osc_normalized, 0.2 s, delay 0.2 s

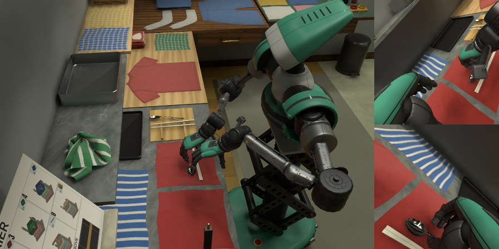R 438 24 68, 0 0 -100, 100 9 0, 22, tips 15 29 125, 21 65 125, 4 65 125, -13 66 122, -28 68 109. L 383 200 228, -3 0 -100, -90 43 2, 90, tips 15 3 126, 21 -101 126, 4 -103 126, -12 -101 122, -28 -101 104. Base. Camera 544 1078 1210, -6 -75 -66, -100 8 0

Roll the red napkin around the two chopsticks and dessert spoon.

[-0.051, -0.135, 0.013, 0.007, -0.004, 0.019, 0.47, 0.000, 0.000, 0.000, 0.000, 0.000, 0.000, 0.000, 0.000, 0.000, 0.000, 0.000, 0.000, 0.000, 0.000, 0.000, 0.071, -0.045, -0.104, 0.012, 0.001, 0.028, -0.50, 0.000, -0.047, -0.001, 0.000, 0.018, 0.000, 0.000, 0.017, 0.000, 0.000, 0.027, 0.000, 0.006, 0.023, 0.009, 0.000, 0.000, 0.000]
